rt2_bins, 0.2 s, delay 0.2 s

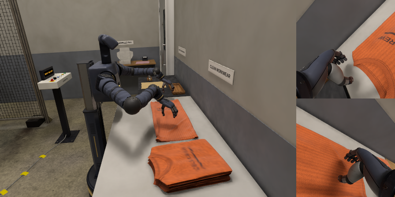R 489 -194 915, 1 3 -100, 98 -19 0, 60, tips 15 9 125, 21 84 126, 4 84 125, -13 85 122, -27 87 110. L 531 311 916, 0 -1 -100, -99 14 0, 60, tips 15 -9 124, 21 -84 125, 4 -84 125, -13 -84 121, -28 -86 109. Base. Camera 371 -1380 1499, -2 93 -36, 100 0 -5

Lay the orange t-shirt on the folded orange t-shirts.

0 122 135 129 129 126 112 96 128 128 128 128 128 128 128 128 128 128 128 128 128 128 128 134 113 131 127 127 114 96 128 128 128 128 128 128 128 128 128 128 128 128 128 128 128 128 128 128
